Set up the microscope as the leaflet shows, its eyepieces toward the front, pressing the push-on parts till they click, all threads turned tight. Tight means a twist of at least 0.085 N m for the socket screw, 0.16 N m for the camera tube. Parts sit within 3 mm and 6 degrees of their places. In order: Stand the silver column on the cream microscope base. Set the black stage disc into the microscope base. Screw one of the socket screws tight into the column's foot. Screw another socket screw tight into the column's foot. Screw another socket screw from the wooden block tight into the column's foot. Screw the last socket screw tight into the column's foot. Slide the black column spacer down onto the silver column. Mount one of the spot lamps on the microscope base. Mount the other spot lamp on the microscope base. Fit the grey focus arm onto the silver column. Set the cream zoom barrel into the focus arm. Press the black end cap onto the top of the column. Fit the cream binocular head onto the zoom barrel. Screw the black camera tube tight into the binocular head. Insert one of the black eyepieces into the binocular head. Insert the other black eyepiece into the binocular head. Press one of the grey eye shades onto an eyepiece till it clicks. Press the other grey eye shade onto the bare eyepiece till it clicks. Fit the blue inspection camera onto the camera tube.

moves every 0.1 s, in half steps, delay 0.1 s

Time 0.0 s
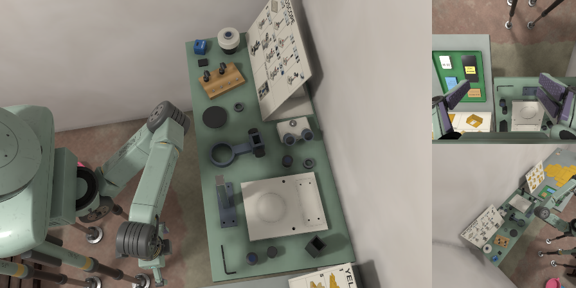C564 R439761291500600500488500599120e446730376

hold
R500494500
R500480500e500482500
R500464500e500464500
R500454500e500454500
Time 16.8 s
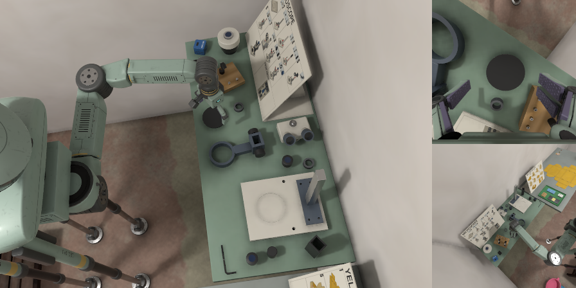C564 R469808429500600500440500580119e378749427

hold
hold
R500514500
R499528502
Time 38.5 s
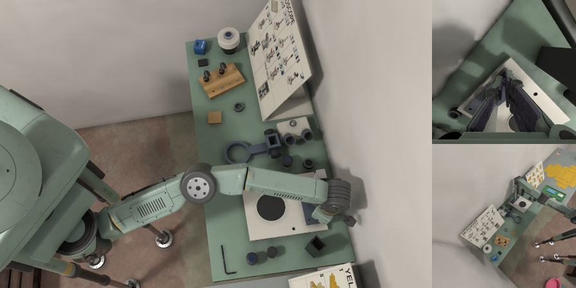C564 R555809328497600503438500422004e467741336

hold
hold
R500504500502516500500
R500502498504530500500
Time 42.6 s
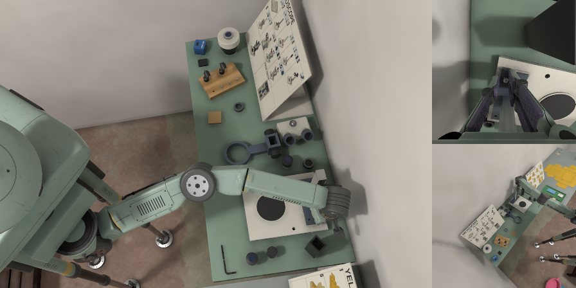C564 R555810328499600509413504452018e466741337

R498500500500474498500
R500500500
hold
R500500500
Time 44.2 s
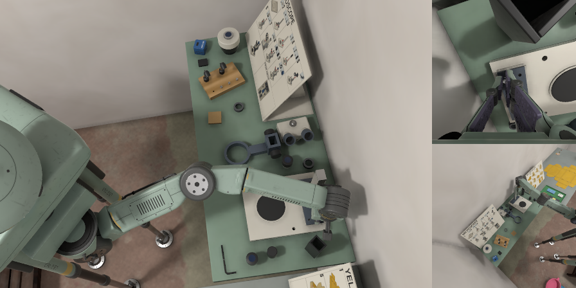C564 R555810327499600509408495539005e466743338

R502500502501606510500
R500500502500604508500
R500500502498604508500
R500500502499606510500
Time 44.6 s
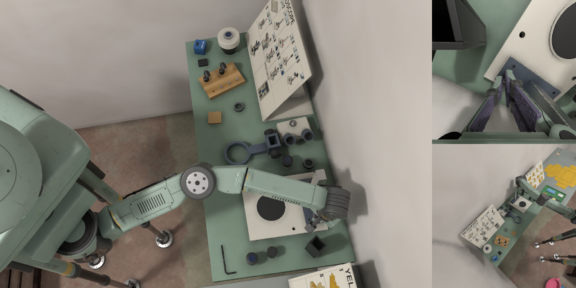C564 R554810327499600509450492586004e466744339

R500500502501598510512
R500500502500564506500e502498498
hold
R502502500
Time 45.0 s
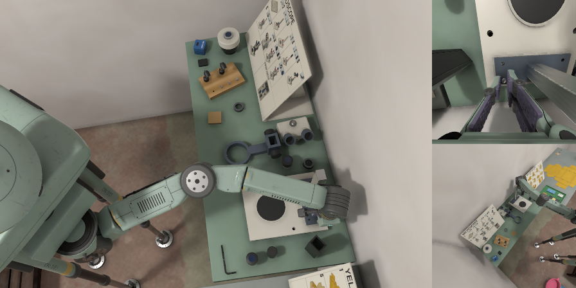C564 R554810327499600509495491599018e466744339

hold
hold
hold
R500500500502460496500
R500500500502418492500
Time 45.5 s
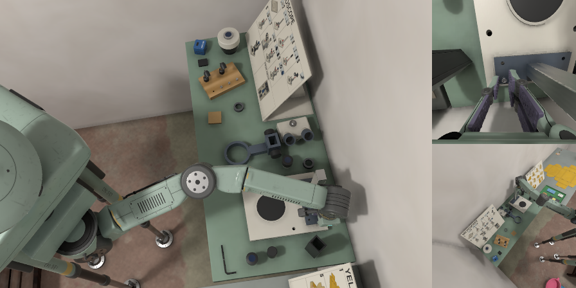C564 R555810327499600509485491598018e466744339

R500500500501398490500
R502500500501394490500
R502498500501396490500
R500498502499396490500
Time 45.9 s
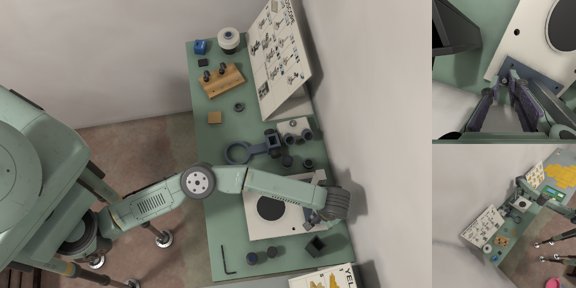C564 R555810327499600510429492570018e467743338

R500500504499394490500
R500500504501396490500
R500500500501396490500
R500500502501398490500e498486494
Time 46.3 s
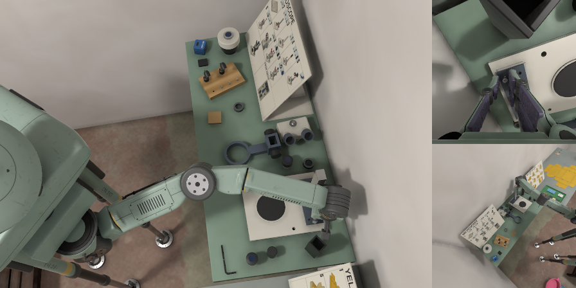C564 R555810327499600510400500495018e466742337

R498500502499394490500
R498500502499402490500
R500500500500438494500
R500500500502474498500
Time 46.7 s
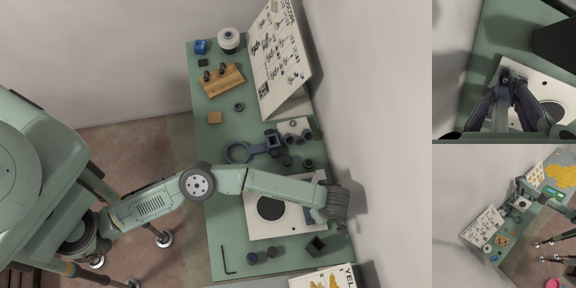C564 R555810328499600509423505436018e466740337

hold
R500500500500500500489
hold
R500500500
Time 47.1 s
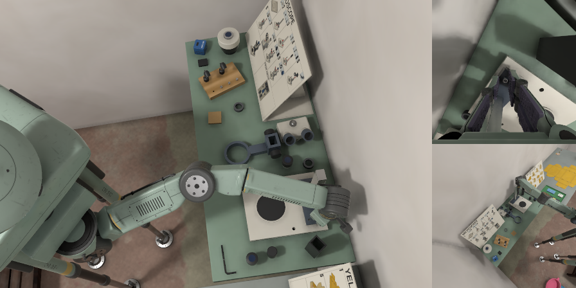C564 R555810328499600510425506435018e466740337

hold
hold
hold
hold
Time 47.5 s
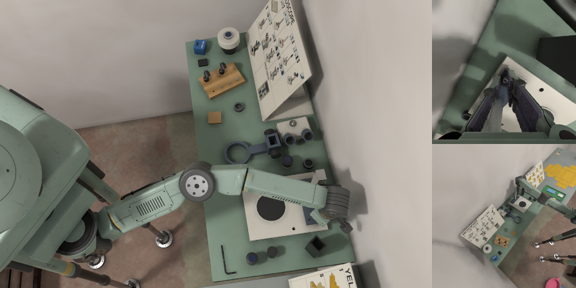C564 R554810327499600509424505435007e466740337

hold
R500500502500506500500
R500500502500540504497
R502500502500580508500
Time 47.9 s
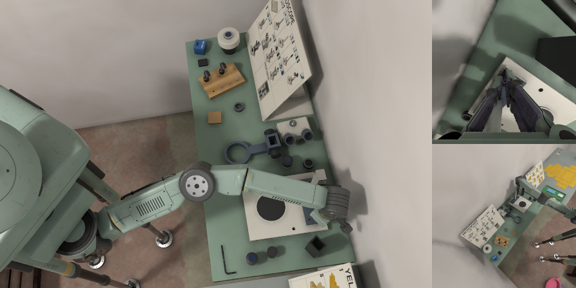C564 R554810327499600509422505438006e466740337

R502500502501602510500
R502500502499606510500
R502500502499604510500
R502500500500602508500
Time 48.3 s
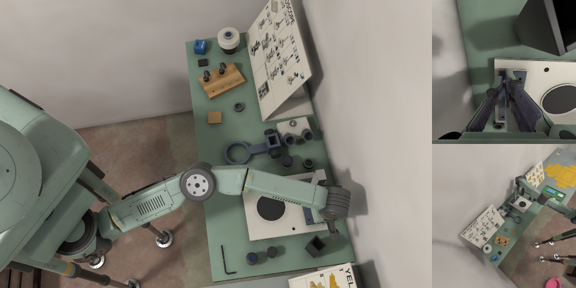C564 R555810327499600509401497512005e467742337

R502500500500604508500
R500502500499606510500
R500502500499606510500
R500502500501606510500
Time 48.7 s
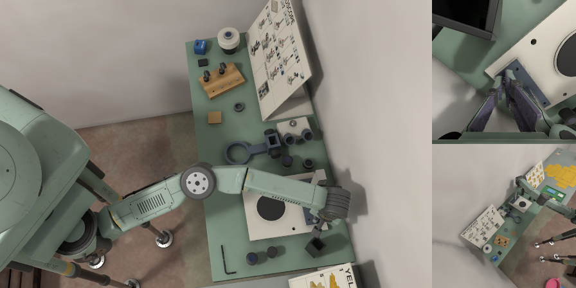C564 R555810327499600509428493569004e466744339

R500502500501606510500
R500502500499598510512e500502498
R500502500498562506500
R502502500500526502500
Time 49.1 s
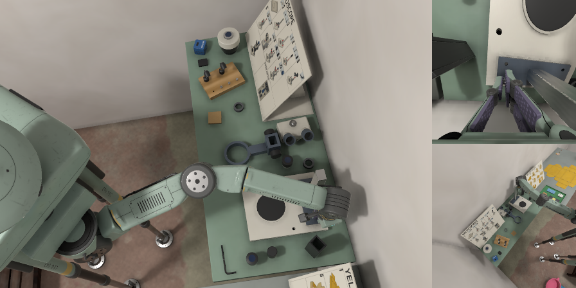C564 R554810327499600509489491599007e466744339

hold
R500500500
hold
hold
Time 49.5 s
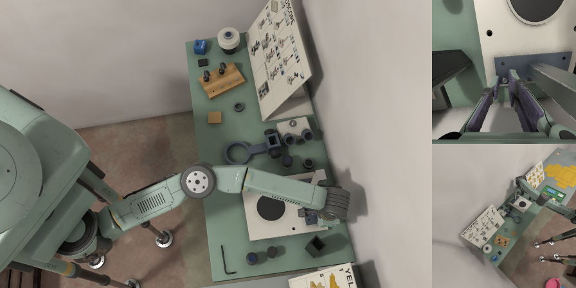C564 R554810327499600509495491599018e466744339

hold
R500500500500460496500
R500500502502418492500
R502500502502396492500
R502498502501398490500
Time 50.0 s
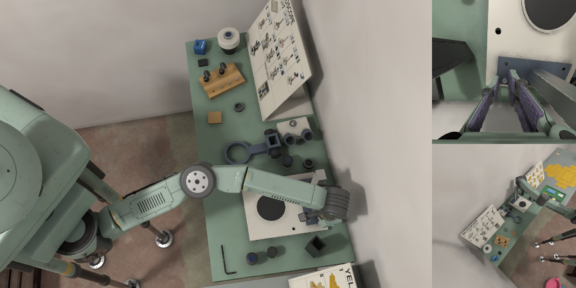C564 R554810327499600510459491591018e467744338

R502498500501398490500
R500498502501398490500
R500500502499398490500
R500500502499398490500
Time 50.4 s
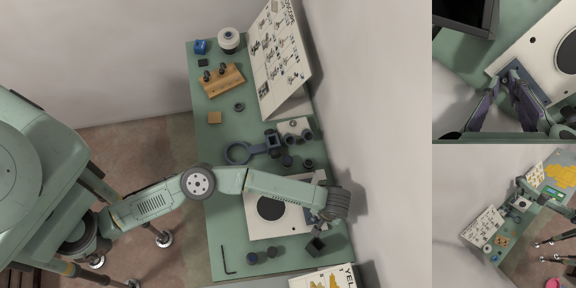C564 R555810327499600510409495541018e467743338

R498500502501398490500
R500500502501396490500e500488494
R500500502501398490500
R498500502499404490500
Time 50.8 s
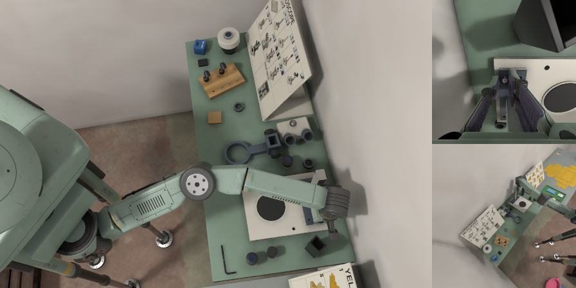C564 R555810328499600510408503462018e466741337

R498500500500438494500
R500500500500476498500
hold
R500502500500500500489
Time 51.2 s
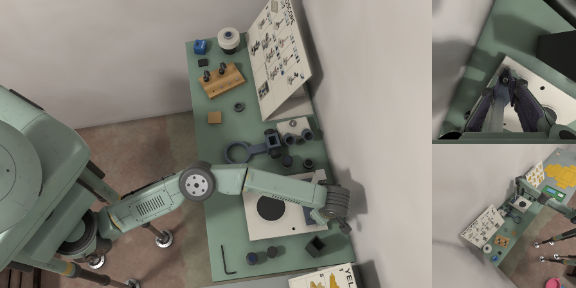C564 R555810328499600509422505437018e466740337

hold
hold
hold
hold
